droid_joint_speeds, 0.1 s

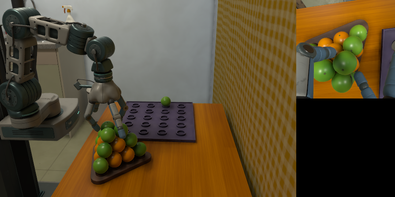R joints 87 -75 9 104 0 67 -50, 411 -245 141, 0 0 -100, 80 60 0, 57, tips 0 -38 157, 119 0 142, 0 38 157, -117 0 144. Torso joints 464. Base. Camera 650 -1096 580, -10 92 -37, 99 10 -3

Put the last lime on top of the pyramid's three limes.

[-0.18, 0.02, -0.13, -0.19, 0.02, 0.33, 0.15, 0.64, 0.000, 0.000, 0.000, 0.000, 0.000, 0.000, 0.000, 0.000, 0.000, 0.000, 0.000, 0.000, 0.000, 0.000, 0.000, 0.00]
